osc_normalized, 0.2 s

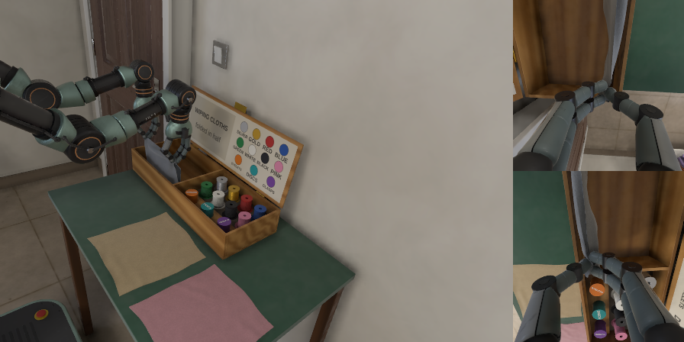R 616 -104 165, 3 11 -99, 100 0 3, 0, tips 0 -19 143, 12 -5 144, -12 -5 144. L 618 101 165, 3 -11 -99, -100 0 -3, 0, tips 0 17 144, 12 4 144, -12 4 145. Base. Camera 83 -994 736, 63 60 -50, 74 -66 13

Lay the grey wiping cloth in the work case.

[0.002, 0.003, -0.141, -0.016, 0.023, 0.000, 1.00, 0.000, 0.000, 0.000, 0.000, 0.000, 0.000, 0.000, 0.000, 0.000, 0.000, -0.003, -0.139, 0.020, 0.035, 0.000, 1.00, 0.000, 0.000, 0.000, 0.000, 0.000, 0.000, 0.000, 0.000, 0.000, 0.000, 0.000, 0.000]
